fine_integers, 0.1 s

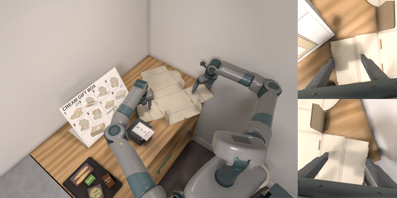R 594 -551 30, 18 1 -98, -24 -97 -6, 116. L 703 -115 28, 5 -7 -100, -24 -97 6, 82. Base. Camera 9 372 1182, 50 -39 -77, -61 -79 0
59449,-55062,3045,-30712,3882,-2758,11607,70257,-11547,2785,30523,-3731,911,8198,0,0,0

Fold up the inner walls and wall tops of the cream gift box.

59987,-52695,6589,-29703,3820,-2916,11400,69492,-13833,6324,29524,-3556,728,7995,-7,-4,0
